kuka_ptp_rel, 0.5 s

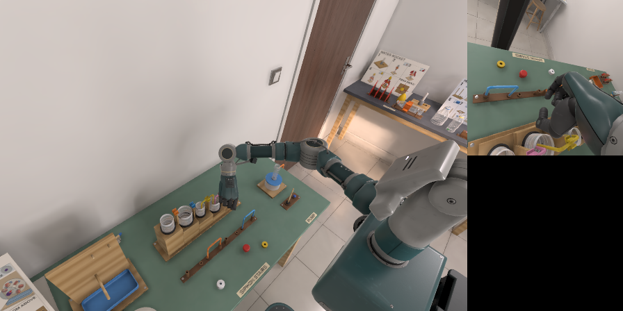R joints 76 27 -89 69 117 -88 -104, 521 -49 155, 0 1 -100, -80 60 1, 8, tips 17 30 106, 18 64 108, 6 43 74, -10 40 66, -22 39 59. Torso joints 761. Base. Camera 138 408 1005, 47 -54 -69, -70 -71 8

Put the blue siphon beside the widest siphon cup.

PTP_REL {A1 -0.88, A2 0.43, A3 -4.75, A4 7.52, A5 -7.02, A6 -8.62, A7 -19.65}
GRIP(8.0)
